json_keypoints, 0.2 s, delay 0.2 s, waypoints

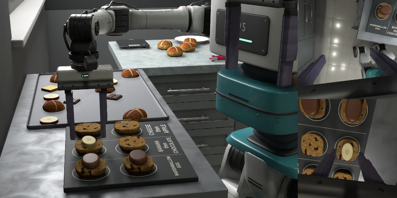R 537 -84 58, 0 0 -100, 94 -34 0, 63. L 345 283 272, 0 0 -100, 0 -100 0, 128. Base. Camera 891 872 465, -46 -84 -30, -88 48 0
{"right": {"points": [537.1, -84.1, 178.0, 498.2, -69.8, 58.0, 576.2, -97.7, 58.0]}, "left": {"points": [344.9, 283.4, 392.1, 344.9, 209.4, 272.1, 344.9, 357.4, 272.1]}, "base": [0.0, 0.0, 0.000]}

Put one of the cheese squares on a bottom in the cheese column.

{"right": {"points": [526.4, -168.1, 194.5, 490.3, -147.8, 74.5, 564.8, -184.0, 74.5]}, "left": {"points": [344.6, 283.3, 391.9, 344.6, 209.3, 271.9, 344.6, 357.3, 271.9]}}
